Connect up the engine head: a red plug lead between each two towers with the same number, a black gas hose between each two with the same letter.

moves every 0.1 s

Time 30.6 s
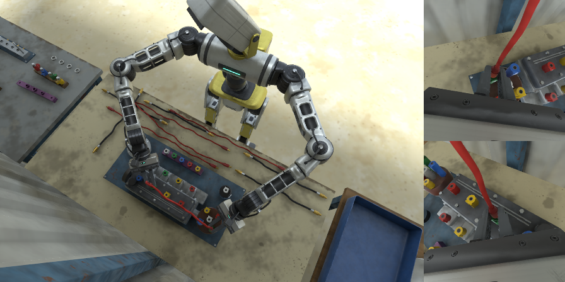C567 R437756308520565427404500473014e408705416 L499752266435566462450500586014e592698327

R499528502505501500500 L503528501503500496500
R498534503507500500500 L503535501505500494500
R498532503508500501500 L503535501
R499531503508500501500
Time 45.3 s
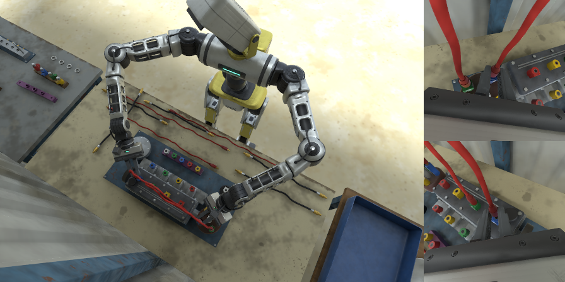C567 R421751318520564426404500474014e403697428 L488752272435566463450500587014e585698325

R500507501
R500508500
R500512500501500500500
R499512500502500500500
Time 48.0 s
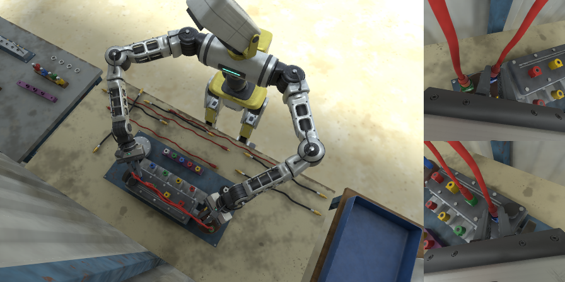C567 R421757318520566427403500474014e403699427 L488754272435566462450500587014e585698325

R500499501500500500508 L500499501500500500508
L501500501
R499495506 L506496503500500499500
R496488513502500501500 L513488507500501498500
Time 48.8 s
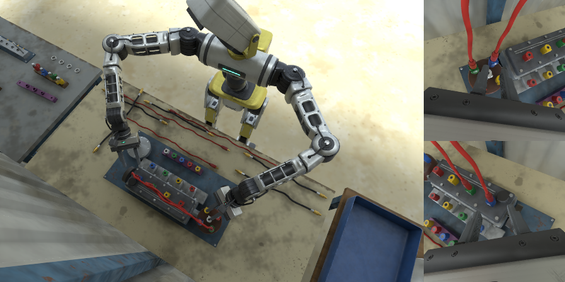C567 R416748328515573434402500478049e401692436 L498745278439573469455501589022e595691327

R471490531516507502500 L530490520507510485500
R468492532517506502500 L530492520506510484500
R468495533517506502500e501488507 L531495521506510484500
R470497533517507502500e501490505 L532497522505510484500e507488504
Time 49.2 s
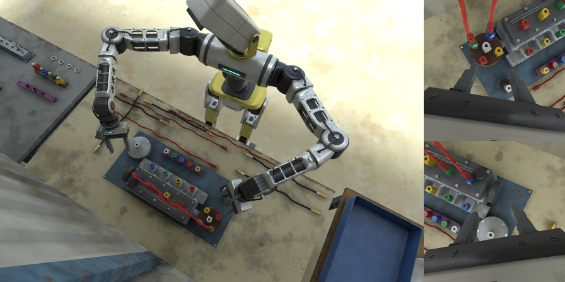C567 R401743344505589455401500489060e401688441 L512740288456589486470501596060e600686329

R472498534516507501500e500494504 L533500521504509484500e508487505
R474500535516507501500 L533501521504509484500
R477503535517507501500 L533504522504509483500
R482504535517507500500 L534505521503510483500
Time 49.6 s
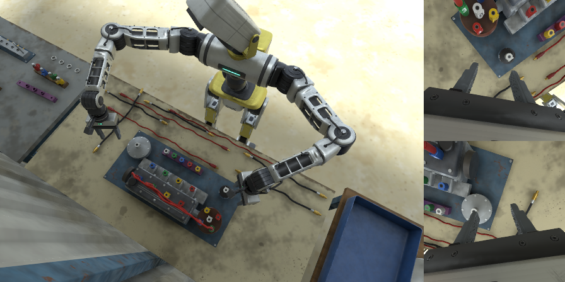C567 R391743357500597474400500499060e401686443 L525740296474597495482500598060e603682331

R487506536516506499500 L534507522502510483500
R491508538516506499500 L533508522502509483500
R495510540517507499500 L533511522501509483500e506495504
R498511540517507499500 L533512522500509484500e506496504
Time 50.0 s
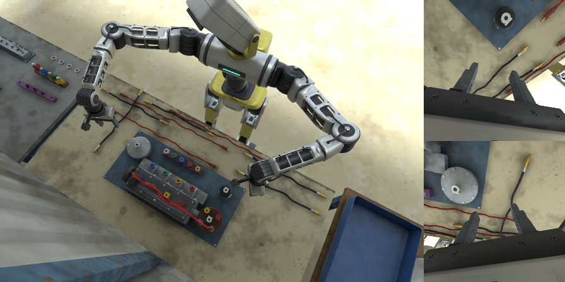C567 R386746376500600502401500510060e401686445 L541744307502600500499500600060e607681333

R501513542516507498500 L534513521500509484500e508499504
R504514543516507497500 L533515521499509484500e507501503
R506516546516507497500 L533517522498510483500e505502502
R508517547516506497500 L533519522498510483500e504504501
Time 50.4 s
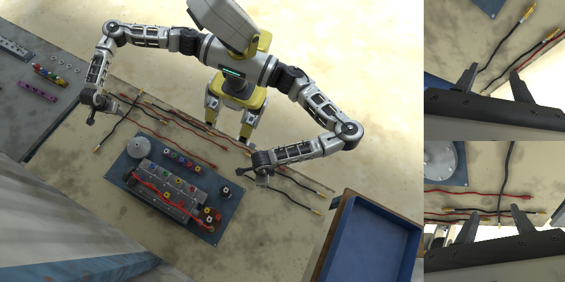C567 R387751392505597523402500519060e401688450 L554750315523597497511501599060e610681335

R510518549516506496500 L532520521498509484500e503505500
R512519550516507496500 L532521521497509485500
R513520550515507496500 L531522520497509485500
R514521550514506495500 L530522520496508485500
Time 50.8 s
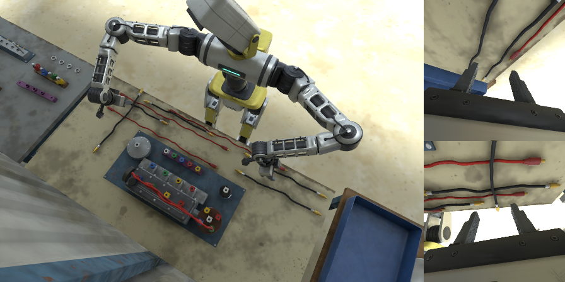C567 R392761417514588546405499530060e401692458 L570760326547588487527500596060e611684335

R515521549513505495500 L528522519496508487500
R515522548512505495500 L526522518496507488500
R514520544511505496500 L523521515496506489500
R513517538509504497500 L519519513497505491500
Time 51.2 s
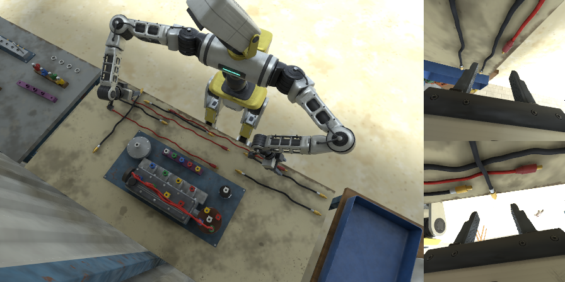C567 R398770437524577560407500538060e403696467 L581769333560576476537500593060e608690333

R510513528506503497500 L514515509498504494500
R506509519503502498500 L509510506499503497500
R503505510 L505505503
R501502503501500500500
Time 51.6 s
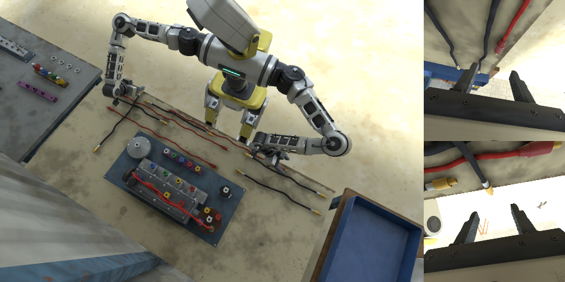C567 R401774447528572563409500540060e405698471 L586774336563572471541500591060e607693332

hold
hold
R501507499498498500465 L500500500
R501514498496495501500
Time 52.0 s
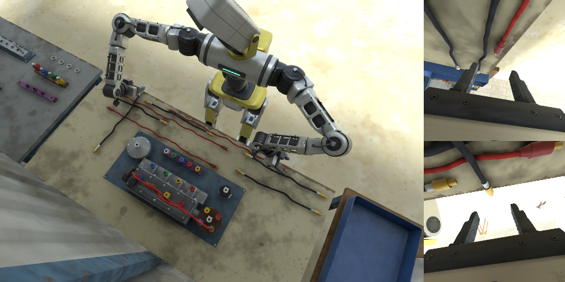C567 R401775447527572563408500539055e404698471 L586774336563572472541500591060e607693332

R501520498496495501500
R501522498497496501500
R501520499
R500516500499499501500e500505494
